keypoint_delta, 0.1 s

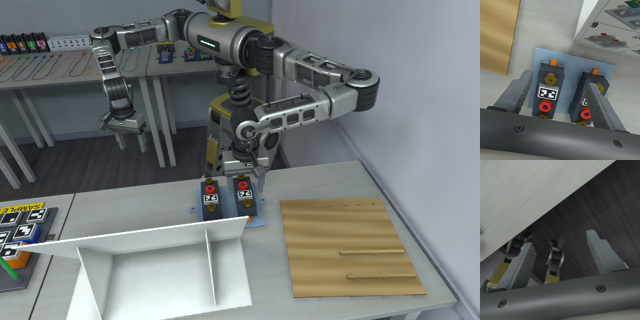R -369 613 831, 0 100 0, -97 0 25, 68. L 2 599 609, 0 100 1, -99 0 -14, 70. Base. Camera 772, -2 63 77, 100 2 0

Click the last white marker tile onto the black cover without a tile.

done
